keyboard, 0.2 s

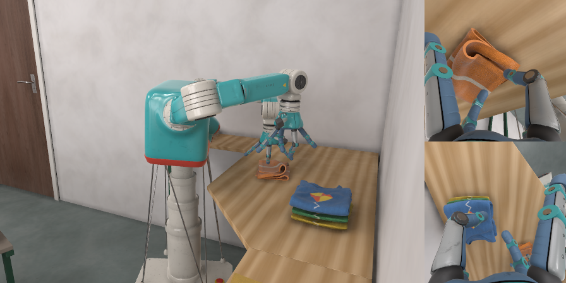R 229 327 1021, -1 100 0, -27 0 96, 35, tips 0 -24 123, 94 0 111, 0 24 123, -95 0 110. L 238 479 1390, 2 99 10, -22 10 -97, 39, tips 0 26 123, 94 0 111, 0 -26 123, -96 0 108. Base. Camera 564, 0 28 96, 100 0 0

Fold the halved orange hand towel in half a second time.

L> a4 f18 w9
